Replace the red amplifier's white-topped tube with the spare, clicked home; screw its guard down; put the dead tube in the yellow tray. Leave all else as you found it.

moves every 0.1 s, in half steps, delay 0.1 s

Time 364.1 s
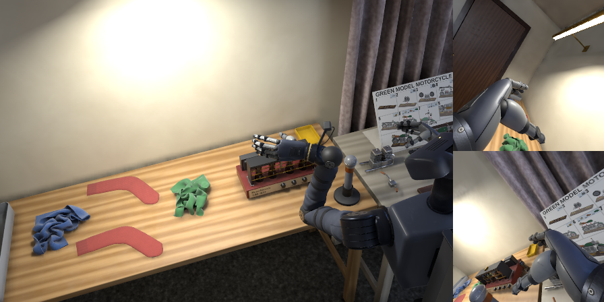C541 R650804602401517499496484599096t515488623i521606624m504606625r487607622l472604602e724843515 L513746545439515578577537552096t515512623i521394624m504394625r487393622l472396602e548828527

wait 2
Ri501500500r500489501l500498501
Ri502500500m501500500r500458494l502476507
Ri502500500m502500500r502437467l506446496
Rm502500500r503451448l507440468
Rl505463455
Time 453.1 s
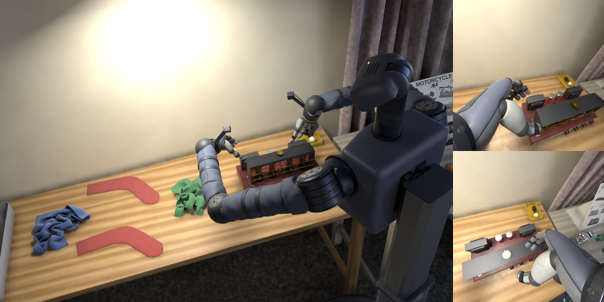C541 R542793600449585486540538583055t514512624i524582625m506582625r490541565l478539559e633745604 L480799592562577517527500404070t515496624i521411625m504411626r488410622l473409608e471762482

hold
hold
hold
hold
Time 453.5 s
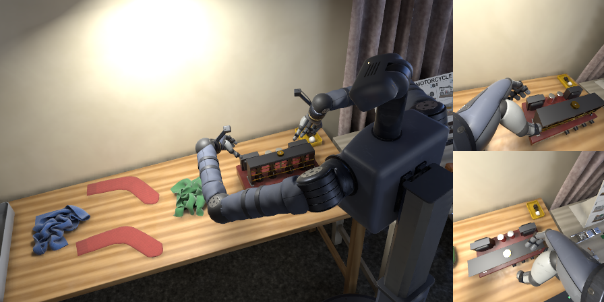C541 R543792599445582485538541583055t515512624i524582625m506582625r490541566l479539560e638746604 L480799592562577517527500404070t515496624i521411625m504411626r488410622l473409608e471762482

hold
hold
R497500499
hold
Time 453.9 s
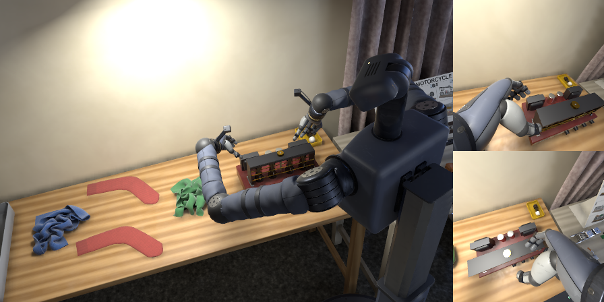C541 R543792599445582485538541583055t515512624i524582625m506582625r490541566l479539560e638746604 L480799592562577517527500404070t515496624i521411625m504411626r488410622l473409608e471762482

hold
hold
hold
hold
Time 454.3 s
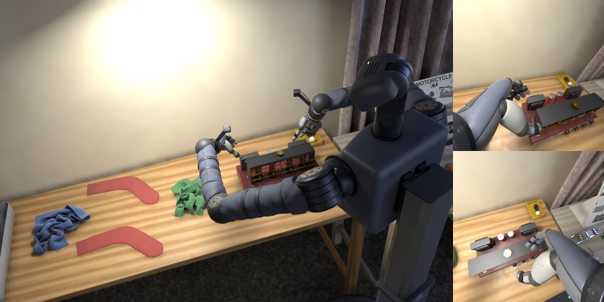C541 R543792599445582485538541583055t515512624i524582625m506582625r490541566l479539560e637746604 L480799592562577517527500404070t515496624i521411625m504411626r488410622l473409608e471762482

hold
hold
hold
hold
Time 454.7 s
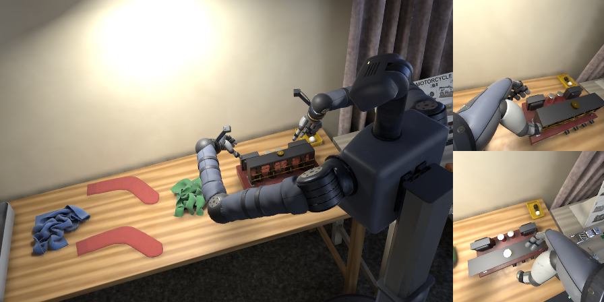C541 R543792599445582485538541583055t515512624i524582625m506582625r490541566l479539560e637746604 L480799592562577517527500404070t515496624i521411625m504411626r488410622l473409608e471762482

hold
hold
hold
hold
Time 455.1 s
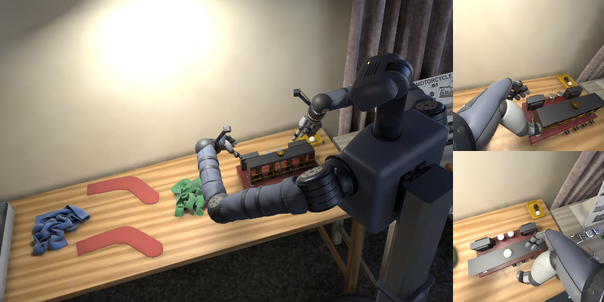C541 R543792599445582485538541583055t515512624i524582625m506582625r490541566l479539560e637746604 L480799592562577517527500404070t515496624i521411625m504411626r488410622l473409608e471762482

done
